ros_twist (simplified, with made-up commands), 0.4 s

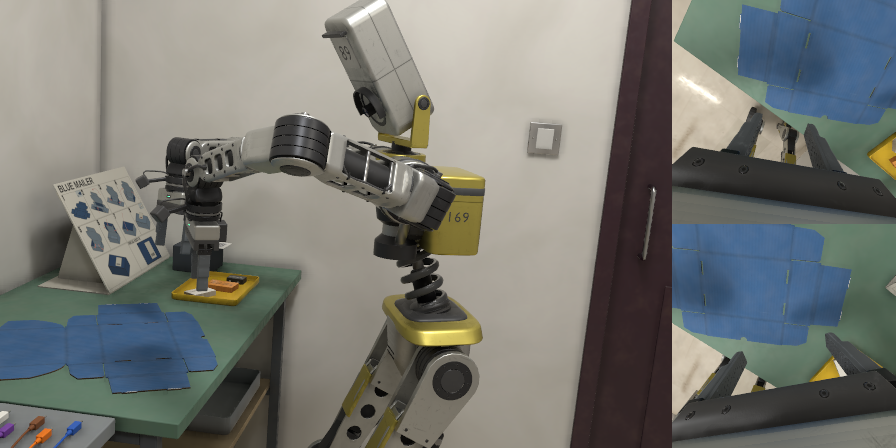R 502 -172 979, 9 10 -99, 48 -87 -5, 110. L 443 98 977, 2 -7 -100, 15 -99 8, 60. Base. Camera 457 1539 1376, -18 -96 -19, -98 17 7

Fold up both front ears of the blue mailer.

right_twist: {linear: {x: -0.020, y: -0.028, z: -0.007}, angular: {x: -0.03, y: 0.22, z: -0.57}}
right_gripper: {position: 0.110}
left_twist: {linear: {x: 0.000, y: 0.000, z: 0.000}, angular: {x: 0.00, y: 0.00, z: 0.00}}
left_gripper: {position: 0.060}
cmd_vel: {linear: {x: 0.000, y: 0.000}, angular: {z: 0.000}}
